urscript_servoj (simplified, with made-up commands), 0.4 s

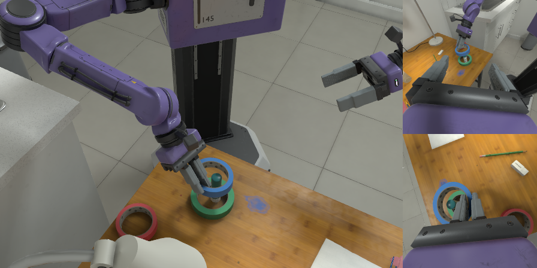R joints 111 65 57 119 61 46 19, 543 -198 119, 51 32 -80, 52 -85 0, 14. L joints 141 39 24 98 46 -74 75, 500 113 287, -11 -92 -38, -94 21 -25, 94. Torso joints 675. Camera 1023 -336 887, -62 18 -76, 28 96 0
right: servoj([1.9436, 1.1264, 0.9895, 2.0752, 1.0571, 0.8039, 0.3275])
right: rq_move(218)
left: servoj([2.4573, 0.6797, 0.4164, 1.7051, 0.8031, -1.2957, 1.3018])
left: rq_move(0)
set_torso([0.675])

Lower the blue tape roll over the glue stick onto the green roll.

right: servoj([1.7939, 1.0723, 0.9537, 2.0188, 0.8793, 0.6708, 0.5102])
right: rq_move(255)
left: servoj([2.4580, 0.6802, 0.4162, 1.7062, 0.8029, -1.2955, 1.3014])
